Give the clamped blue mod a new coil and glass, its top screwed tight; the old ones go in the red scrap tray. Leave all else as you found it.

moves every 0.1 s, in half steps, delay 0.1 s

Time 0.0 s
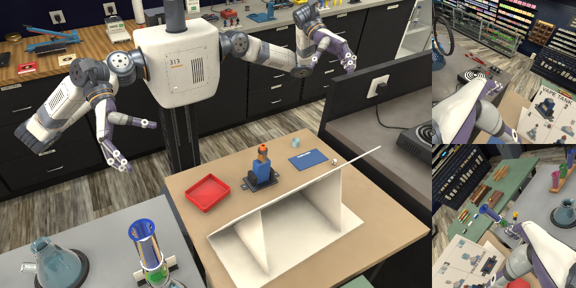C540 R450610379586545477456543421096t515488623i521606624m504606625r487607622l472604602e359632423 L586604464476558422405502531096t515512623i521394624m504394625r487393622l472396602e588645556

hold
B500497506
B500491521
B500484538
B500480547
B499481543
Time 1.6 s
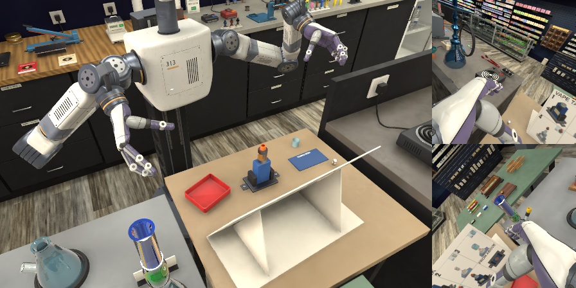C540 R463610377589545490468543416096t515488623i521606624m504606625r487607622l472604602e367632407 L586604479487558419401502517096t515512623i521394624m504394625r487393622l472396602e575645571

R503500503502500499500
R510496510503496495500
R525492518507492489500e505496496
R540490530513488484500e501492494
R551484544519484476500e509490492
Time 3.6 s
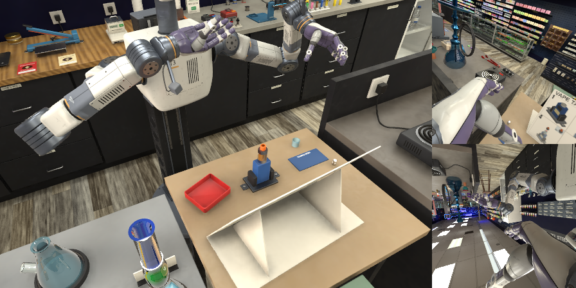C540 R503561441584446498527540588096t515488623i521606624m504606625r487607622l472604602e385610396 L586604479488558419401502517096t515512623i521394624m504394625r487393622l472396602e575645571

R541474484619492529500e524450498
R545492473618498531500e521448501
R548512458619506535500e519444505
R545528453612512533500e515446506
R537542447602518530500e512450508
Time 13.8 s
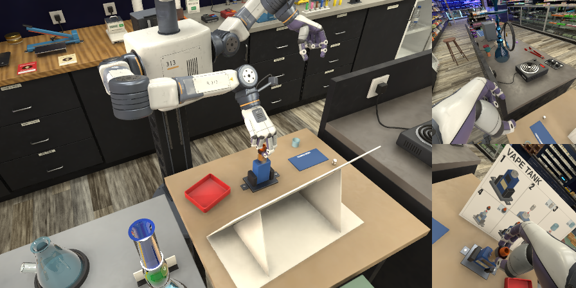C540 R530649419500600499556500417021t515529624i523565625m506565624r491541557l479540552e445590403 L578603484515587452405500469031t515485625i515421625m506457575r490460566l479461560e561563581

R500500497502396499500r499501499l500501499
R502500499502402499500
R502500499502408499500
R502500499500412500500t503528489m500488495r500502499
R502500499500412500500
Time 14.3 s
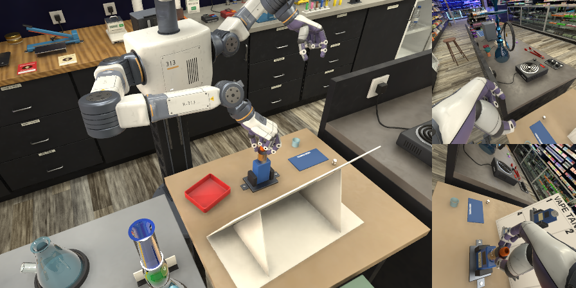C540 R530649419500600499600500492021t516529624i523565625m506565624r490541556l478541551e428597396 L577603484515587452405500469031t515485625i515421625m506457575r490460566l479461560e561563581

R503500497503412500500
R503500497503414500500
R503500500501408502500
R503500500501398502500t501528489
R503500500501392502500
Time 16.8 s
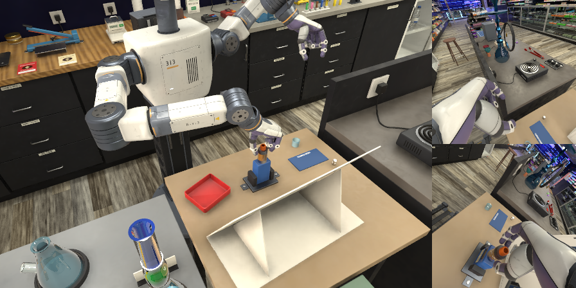C540 R530649419500600499593501538036t515521624i524572625m506573625r490541564l478539557e430606395 L577603484515587452405500469031t515485625i515421625m506457575r490460566l479461560e561563581

R501498502502584499500r500500502l501500502
R498500501502586499500e511472507
R500500500500590500500
R500500500500598500500
R503500500500606500500
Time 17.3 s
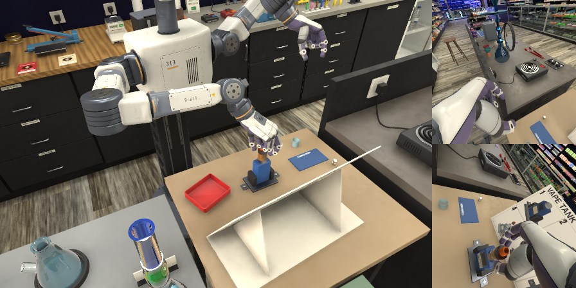C540 R530649419500600500592500461036t515521624i524572625m506573626r490541566l479539559e429596396 L577603484516587452405500469031t515485625i515421625m506457575r490460566l479461560e561563581

R503500500500614500500
R503500500498616501500e596482545
R500500500498616501500
R498500501498616501500e591494555
R498502501500616503500e587486563
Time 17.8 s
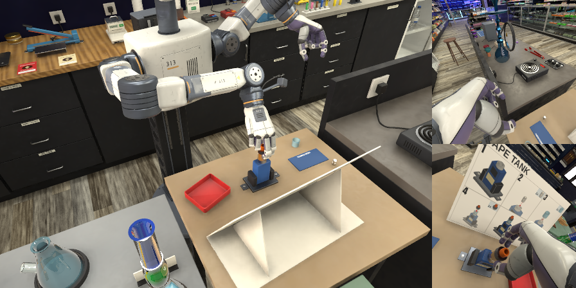C540 R531649419501600500516500401036t515521624i524572625m506573626r490541566l479539559e449591405 L578603484516587453405500469031t515485625i515421625m506457575r490460566l479461560e561563580

R500500500500614503500
R500498503501586502500e557506544
R498500504501542502500
hold
hold
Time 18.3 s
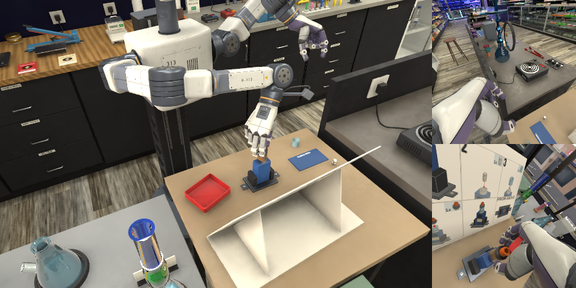C540 R530649419501600499449500414036t515521624i524572625m506573626r490541566l479539559e465591416 L578603484515587452405500469031t515485625i515421625m506457575r490460566l479461560e561563580

Rm500498500
R503502500501498502500t500504500i500496500m500495500
Rm500495500
R501500502501498502500t500504500i500496500m500494500
R500500500501494502500t500504500i500496500m500495500
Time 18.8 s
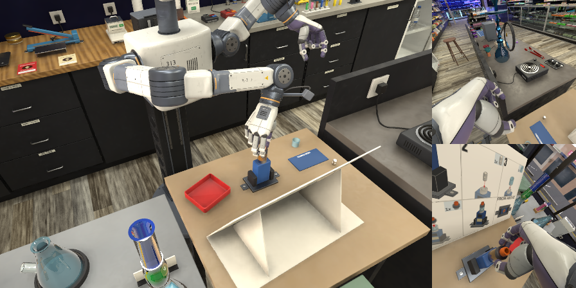C540 R531649419500600500449500414029t515524624i523569625m506568626r490541566l479539559e466591417 L578603484515587452405500469031t515485625i515421625m506457575r490460566l479461560e561563581

R500500500500482500500i500496500m500499499
R500500500500466500500t500503500i500496500m500500499
R500500500500438500500i500499500m500496499r500500499
R500500500502412499500t500507498i500498499m500493498r500500497l500500498
R500500500502400499500t500510498i499497499m500492498e427480454
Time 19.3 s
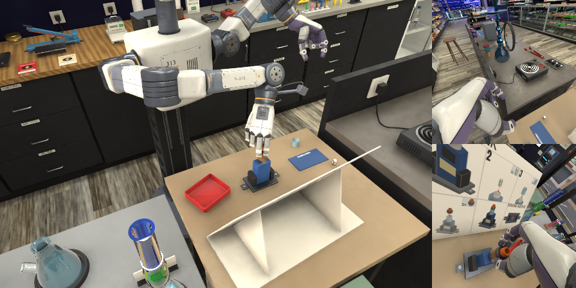C540 R531649419499600500481500402025t516526624i524566625m506567625r490541566l479539559e461590414 L578603484515587452405500469031t515485625i515421625m506457575r490460566l479461560e561563581

R500500500502396499500t500511497i499496499r500500497l501500497
R500500500500398500500t500513497i499496499m500492498r500500497l501501497
R499500498500400500500t500514496i500496499m500492497
R499500498502398499500r500500497l500500498e419520460
R499500498502400499500t500516496i499494499m500490497r500500497l500500498
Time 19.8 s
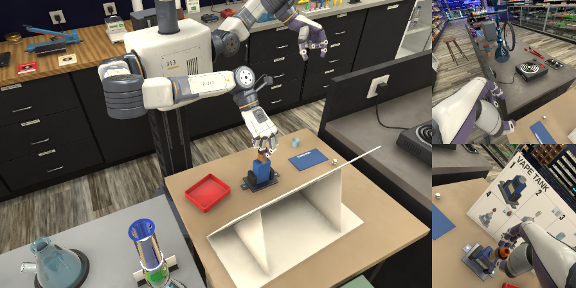C540 R531649419499600500567501426023t516527624i523565625m506565625r490541561l479540555e442589402 L578603484515587452405500469031t515485625i515421625m506457575r490460566l479461560e561564581

R499500498502404499500l500500498
R500500497503408500500r500501497l500501498
R500500497503412500500
R500500497502414499500t499513496i500495498m499491497l500501498
R500500497502414499500t498512496i500496498m499492497r499501498
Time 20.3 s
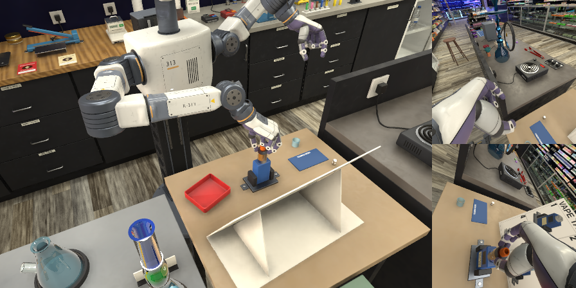C540 R530649419499600499600501501023t517527624i523564625m507565626r491541558l479540552e428597396 L578603484515587452405500469031t515485625i515421625m506457575r490460566l479461560e561563581

R502500496503412500500t498511497i500497499m499493497l500501499e526570500
R503500497503408500500t498512497r499501499
R502500496503402500500t498515496i499495499m500492497r500501499
R503500497503398500500t498516496
R503500497503398503500m500491497e589504536
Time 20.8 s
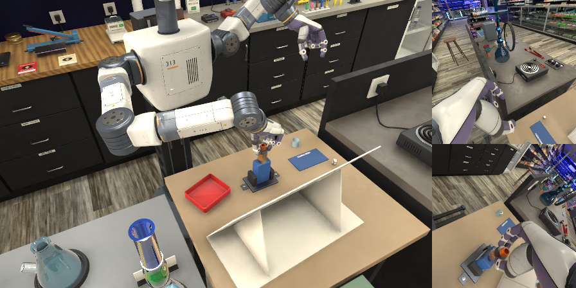C540 R530649419500600499566501575023t517527624i524565625m506565626r490543556l478541551e435611396 L577603484516587452405500469031t515485625i515421625m506457575r490460566l479461560e561563580

R504500499503406503500t497515496
R503500500501442502500i499494498
R503500500501478502500e523492512
Rt496514496i499495498
hold
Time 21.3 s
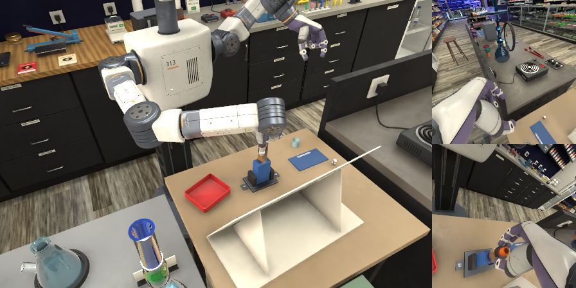C540 R530649419500600500518500598022t517527624i524565625m506565626r490543556l478541551e450612403 L577603484516587452405500469031t515485625i515421625m506457575r490460566l479461560e561563580

R502500499500500500500
hold
hold
hold
R503500500501502502500t497511497i499496499m500493497
R506500501503504503500t499504499i500498500m500497499
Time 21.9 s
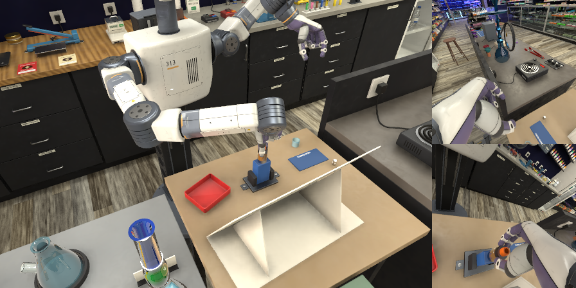C540 R530649419501600500518500598023t517528624i524565625m506566626r490543556l478541551e450611403 L577603484516587452405500469031t515485625i515421625m506457575r490460566l479461560e561563581

R506500501501506504500t500499500i500501500m500501500
R504500502500508503500t500497500i500503500m500503500
R503500500500522500500t500495500i500505500m500505500
R502500499500542500500t498495500i500507500m500507500r500498503l501498502
R499500498501574502500t498496500i500504500m500504500r500498506l500498505
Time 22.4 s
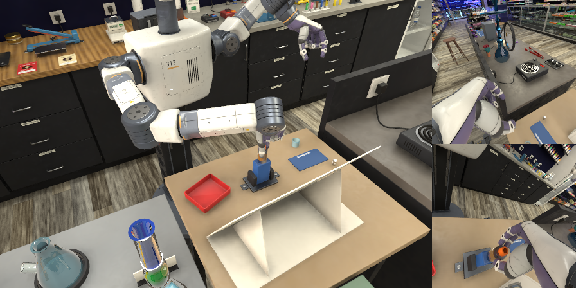C540 R531649419500600500530500596031t517523624i524569625m507570626r490543556l478541551e449611402 L578603484515587452405500469031t515485625i515421625m506457575r490460566l479461560e561563581

R497500500500598500500t498499500r500499505l500499504e414488464
R497500503500604500500m500500499r500500503l500499503e416466470
R500498503502600499500r500500502l500500502e431442482 Le499500498
R501502502502594499500r500500502
R500502500500588500500r500500502l501500502
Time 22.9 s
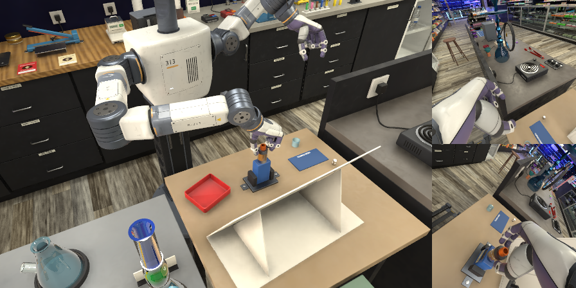C540 R531649419499600500591501541036t515521624i524572625m507573625r490541562l478539556e431605395 L577603484515587452405500469031t515485625i515421625m506457575r490460566l479461560e561563581

R501498502500584500500r500500502l501500502
R498500501500584500500r500500502e505456509
R498500501500586500500r500500502l500500502e522474511
R500500500500590500500
R503500500498598501500r500499501
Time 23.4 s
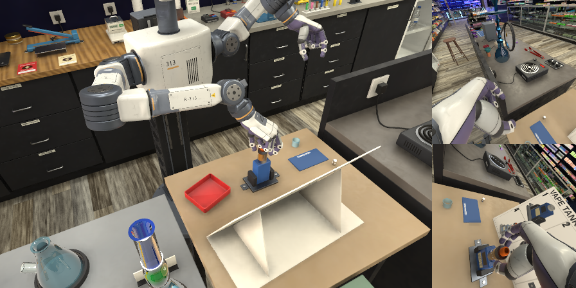C540 R530649419499600501594501466036t515521624i524572625m507573625r490541565l479539559e429593397 L577603484516587452405500469031t515485625i515421625m506457575r490460566l479461560e561563581

R503500500498608501500
R503500500498616501500e593476545
R502498499498616501500
R500500500498614501500
R498502501500616503500e592508556
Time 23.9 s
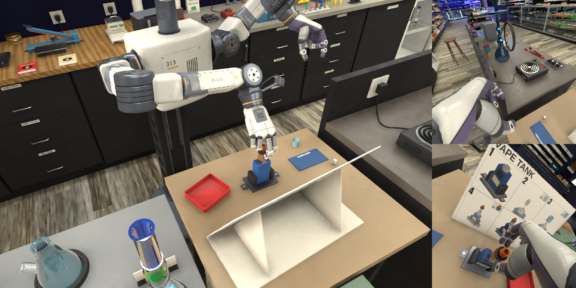C540 R531649419501600501525501403036t515521624i524572625m507573625r490540566l479539560e448588405 L578603484516587452405500469031t515485625i515421625m506457575r490460566l479461560e561563580

R500502503500616503500e585526554
R500500503500602503500
R500500503500560503500
R498500501500522503500
hold
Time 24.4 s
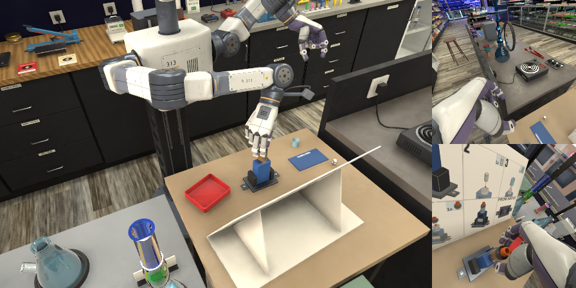C540 R531649419500600500449500414036t515521624i524572625m507573625r490540566l479539560e465593416 L578603484515587452405500469031t515485625i515421625m506457575r490460566l479461560e561563581

hold
hold
hold
hold
R501500502
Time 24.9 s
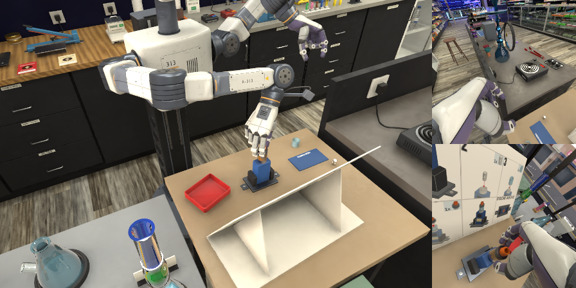C540 R531649419499600500449500414036t515521624i524572625m507573625r490540566l479539560e466593416 L578603484515587452405500469031t515485625i515421625m506457575r490460566l479461560e561564581

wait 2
R500502500500498500500t500502500i500499500m500498500
R499502498t500505500i500496500m500496500
R499500498500498500500m500496500
R499498498502494499500t500504500i500496500m500496500
R499498498502482499500t500504500i500496500m500496500
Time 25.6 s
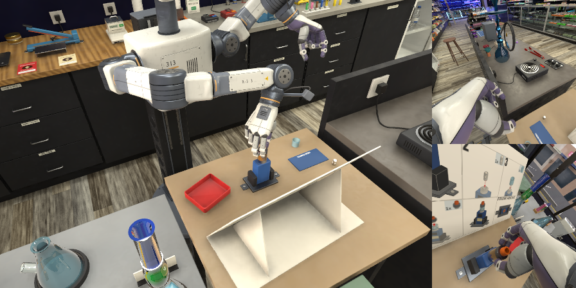C540 R530649419499600500450500413028t515526624i524569625m507569625r490540566l479539560e466593416 L578603484515587452405500469031t515485625i515421625m506457575r490460566l479461560e561564581

R499500498499464498500t500504500i500496500m500496500
R502500499499432498500t500502499i499500500m500499500e458462477
R500500500500404500500t500508498i499499500m500498499r500500499l500500499e437452467
R499500498500390500500t501514496i499496499m500495498r500500497l501500497
R499500498500386500500t501516495i499494498m499493497
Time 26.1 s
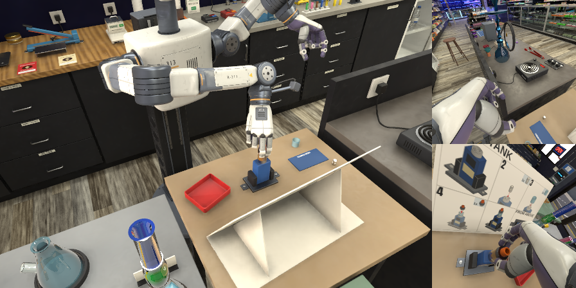C540 R531649419500600500505500400025t516527624i523566625m507567625r490540565l478539559e457587411 L578603484515587452405500469031t515485625i515421625m506457575r490460566l479461560e561563581

R499498498502384499500t500516496i499493498m499492497r500500497
R500498497502386499500r500500497l501500497
R499498496502392499500t500515496
R499498496502396499500i500495499r500500497e429532470
R500498497500402497500t499515496r500500497l500500498
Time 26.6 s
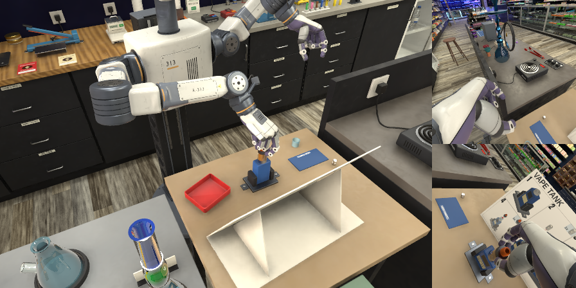C540 R530649419499600500587501451022t516528624i523565625m506566625r490540561l479539555e435591399 L577603484515587452405500469031t515485625i515421625m506457575r490460566l479461560e561563581

R502498496500412497500
R502498496502416499500
R502498496502416499500r500501498l500501498
R505498496502414499500e519568498
R505498496502410499500
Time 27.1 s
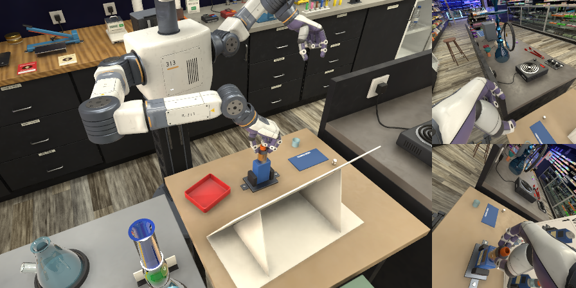C540 R530649419500600499596501528022t516528624i524565625m506566625r491540558l479540552e427601395 L577603484515587452405500469031t515485625i515421625m506457575r490460566l479461560e561564581

R503498497503404500500t498515495m501494498r499501499l500501499
R503498497501398502500
R504500499501390502500
R504498499503396500500t497514496i498494498r500502499l500501500e598504544
R503498500503436500500
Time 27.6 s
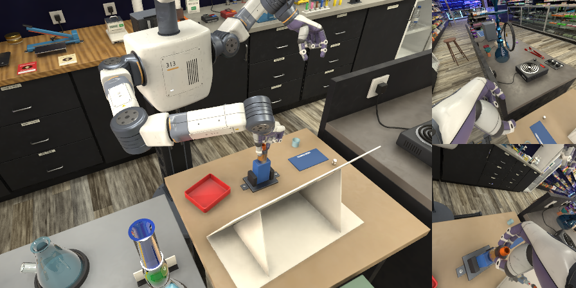C540 R530649419500600499537501593022t517528624i524565625m507566625r490541556l478541551e442613399 L577603484516587452405500469031t515485625i515421625m506457575r490460566l479461560e561564581

R504498502501476502500
hold
hold
R503500500500500500500
hold
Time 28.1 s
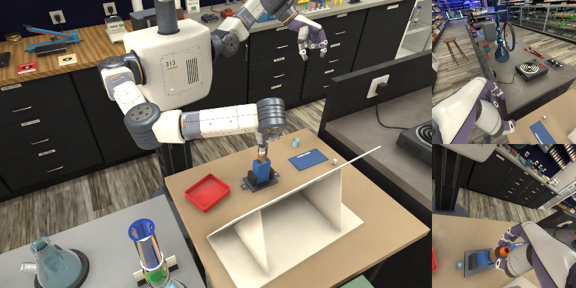C540 R530649419500600500518500598023t517528624i524566625m507566625r490543556l478542551e450613403 L577603484516587452405500469031t515485625i515421625m506457575r490460566l479461560e561563581

hold
R503500500
Rt497511497i499495499m500494498
R503500500501502502500t499504499i500498499m500498499
R504498502501504502500t500499500i500501500m500501500
R506498501501504502500t500497500i500503500m500503500
R503498500501506502500t500496500i500505500m500505500
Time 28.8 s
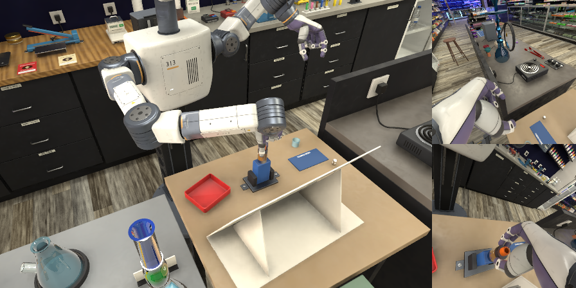C540 R530649419501600500520500598025t517527624i524567625m507567625r490543556l478542551e450613403 L577603484516587452405500469031t515485625i515421625m506457575r490460566l479461560e561563581

R501500502501520502500
R498502501500540500500t500498500i500502500
R497502500500570500500t499498500r500499502l500500502e434502469
R499500498500596500500i500501500r500497503l500500503
R499498498500604500500r500498506l500499504e416476470
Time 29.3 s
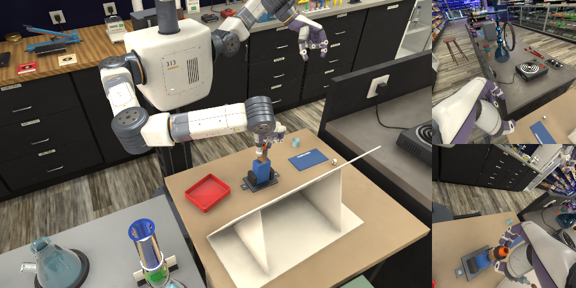C540 R531649419500600500555501584034t517523624i524571625m507572625r490542557l478542552e443613399 L578603484515587452405500469031t515485625i515421625m506457575r490460566l479461560e561563581

R498498501502598499500t499499500r500499504l501497506e430450480
R500498503502592499500r500500503l501497504
R501500502502590499500r500500502l501499503
R501498502500586500500r500500502l500500502
R500500500500586500500r500500502e503472503
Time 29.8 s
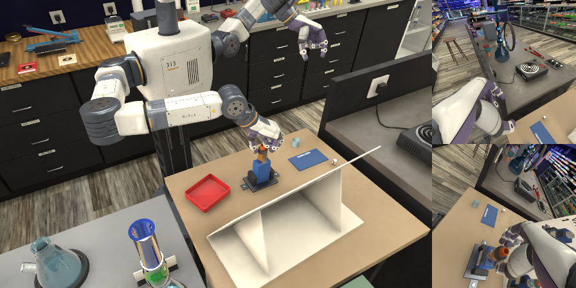C540 R530649419500600500599500513035t516522624i524572625m507572625r490540562l479539558e427602395 L578603484515587452405500469031t515485625i515421625m506457575r490460566l479461560e561564581

R500500500500590500500r500500502
R502500499500594500500r500500502
R503500500500604500500r500500502
R501500502500612500500
R501500502498616501500
